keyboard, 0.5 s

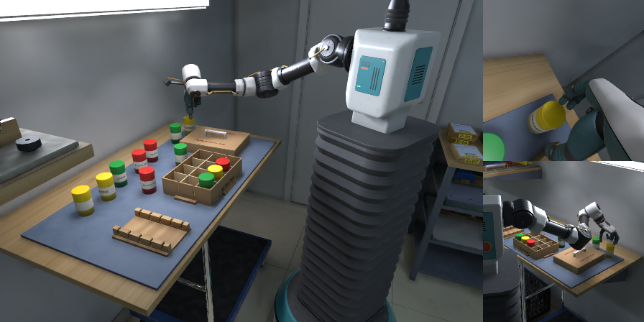R -234 488 1404, 0 100 -1, -18 1 98, 64, tips 15 7 125, 24 86 126, 6 87 126, -10 40 66, -22 39 59. Base. Camera 603, 0 46 89, 100 -1 0

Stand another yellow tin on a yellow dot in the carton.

> a7 f2 w17 e4
